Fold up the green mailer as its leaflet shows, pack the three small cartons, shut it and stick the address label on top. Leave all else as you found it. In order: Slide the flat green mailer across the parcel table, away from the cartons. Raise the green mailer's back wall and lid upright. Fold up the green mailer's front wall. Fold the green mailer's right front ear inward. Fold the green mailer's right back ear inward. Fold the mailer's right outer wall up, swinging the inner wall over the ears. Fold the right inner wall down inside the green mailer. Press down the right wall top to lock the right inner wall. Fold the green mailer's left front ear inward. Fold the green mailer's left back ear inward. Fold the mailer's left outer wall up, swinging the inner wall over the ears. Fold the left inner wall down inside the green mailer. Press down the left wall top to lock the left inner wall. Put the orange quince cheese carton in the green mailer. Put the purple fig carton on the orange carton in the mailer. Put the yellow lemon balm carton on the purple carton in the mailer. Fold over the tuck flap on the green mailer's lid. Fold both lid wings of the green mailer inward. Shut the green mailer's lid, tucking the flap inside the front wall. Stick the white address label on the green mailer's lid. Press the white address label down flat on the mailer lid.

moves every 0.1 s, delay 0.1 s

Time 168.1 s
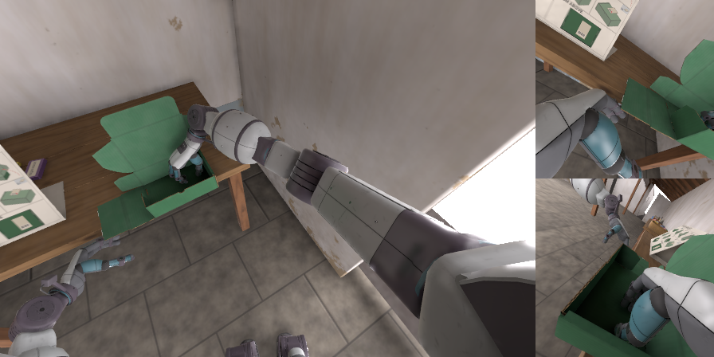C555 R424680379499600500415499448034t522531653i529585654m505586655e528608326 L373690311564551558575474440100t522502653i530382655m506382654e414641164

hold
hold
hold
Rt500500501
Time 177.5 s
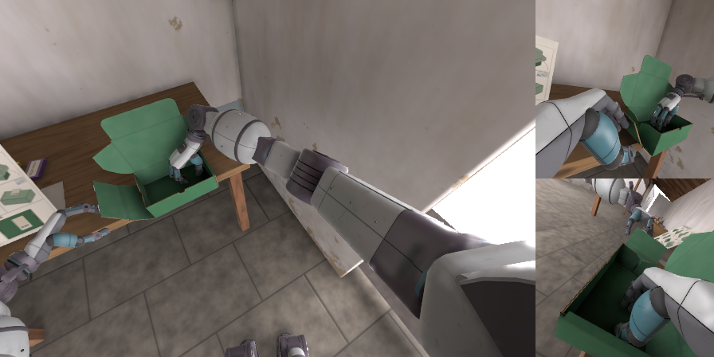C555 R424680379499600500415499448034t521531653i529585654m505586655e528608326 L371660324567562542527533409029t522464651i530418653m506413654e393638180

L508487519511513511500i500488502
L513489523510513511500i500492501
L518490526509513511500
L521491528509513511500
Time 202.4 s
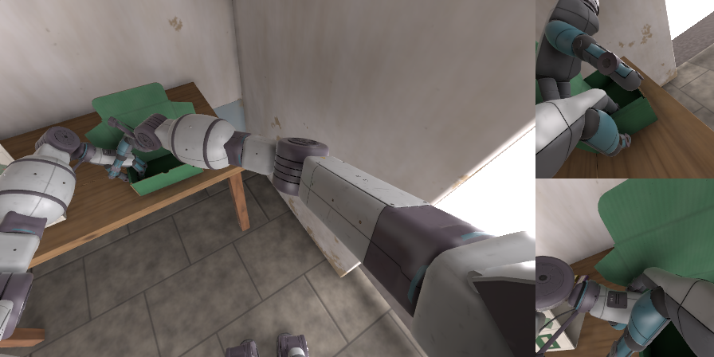C555 R367653374433560456468530590119t521486652i530630653m507629655e518600329 L367679377495600498413495450009t522448652i529420653m506418653e369617262

Rm486512497 L499501502
Rm486513497 Lm500499500
L499500502m500501500
Li500499500m500502500
L499501502m500503500
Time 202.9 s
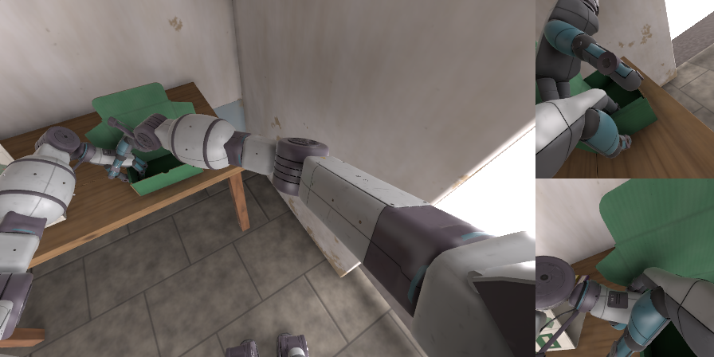C555 R367653373433560456468529590119t521486652i530630653m506629655e518600329 L367679376495600498413494450011t521449652i529418653m506417653e369617261

Rm487513497 Lm500503500
Lm500503500
Rm487514496 Li500501500
Li500502500m500502499
Li500503500m500502499
Li500503500m500503499
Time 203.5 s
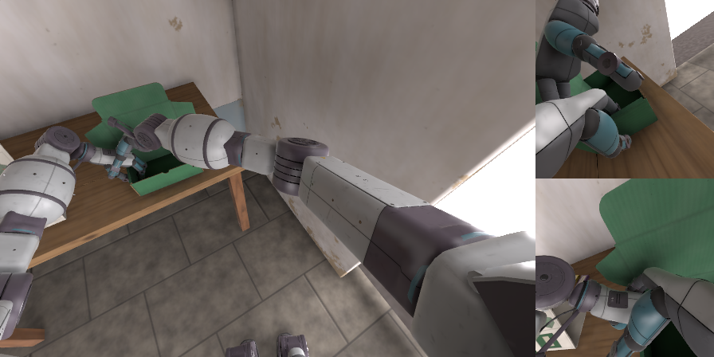C555 R367653373433560456468530590119t521486652i530630653m506630654e518600329 L367679377495600498413495450009t521449652i529420654m506419654e369617261

L498502502
Li500502500
Rm487514497 Li500502500
Li500503500
hold
R503511505m487514496 Lm500503499
R503508505e498494503 Li500503499
R503505505e500490506
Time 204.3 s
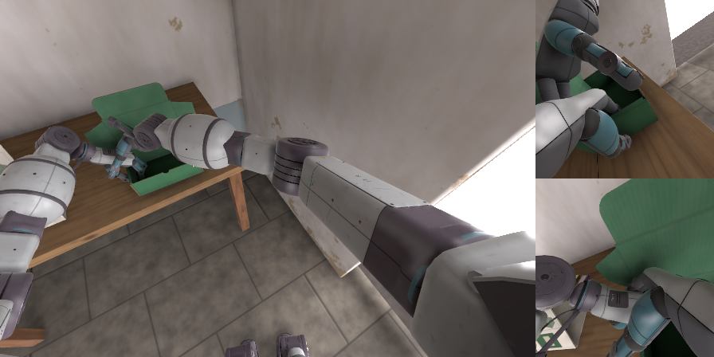C555 R367653373433560456468530590119t521486652i530630653m505630655e517599330 L367679377495600498413495450009t521449652i529421654m506420654e369617262

R504502505m488514496e501488507
R504500504e501488507 Li500503499
R504497504m491511497e501487507
R508497505m492507498e505485509
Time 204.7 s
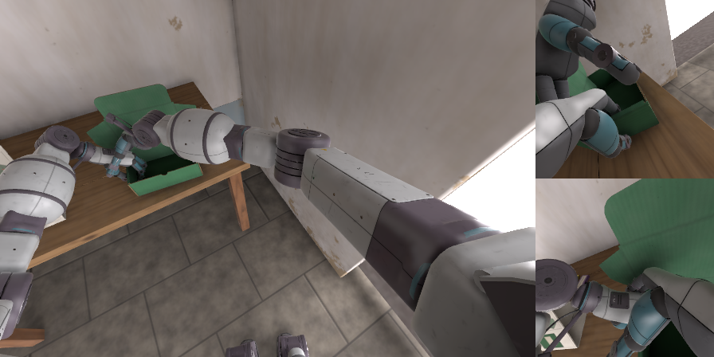C555 R368651373434560455468532589119t521486652i530630653m499637653e519594332 L367679377495600498413495450009t521450652i529422653m506419654e369617261

R518497510m496505499e515486512
R531499514m498502499e528492512
R541500514m506494501e538498511 Lt501499500i501500500
R547498513m509490502e545500510 L501501500i500499500
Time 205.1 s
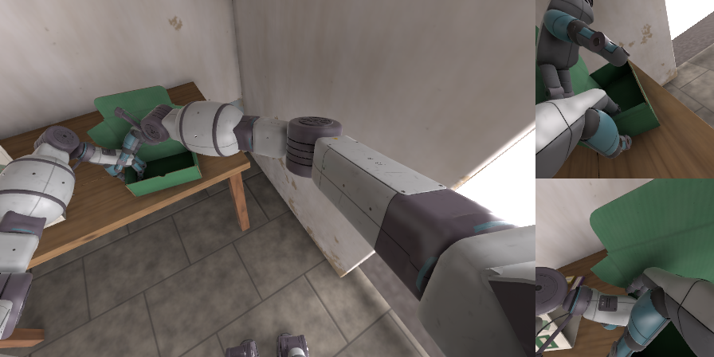C555 R379650377434561455470534589119t521486652i530630653m497640652e529591336 L367679376495600498413495450008t521451652i529423653m506421653e369617261

R550498513m509491502e547500508 Lt501498499
R542499510m505494501e539500505 Lt501497499
R523500505 Li500501500
R506501501 Lt500497499
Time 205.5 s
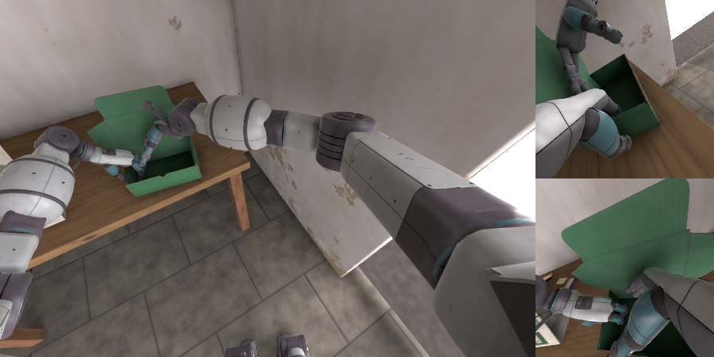C555 R394648382434560455470534589119t521486652i530630653m505631654e544591339 L366678377495600498413495450009t522451652i529423653m506421653e369617261

R499503498 Lt500496499i500502500
Li500502500
Lm501501499
Li500502500
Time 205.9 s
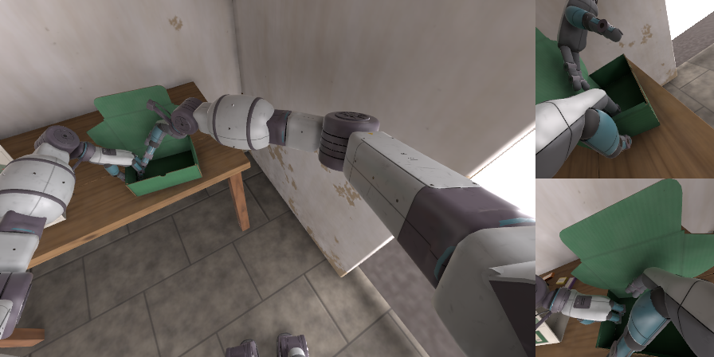C555 R395649382434560455470534589119t521486652i530630653m505630654e545591339 L367679376495600498413495450008t522450652i529424653m506421653e369617261

hold
Lt500502499i500497500m500497500
Lt500511500i500494501m499494501
Lt500517500i500493501m499493501
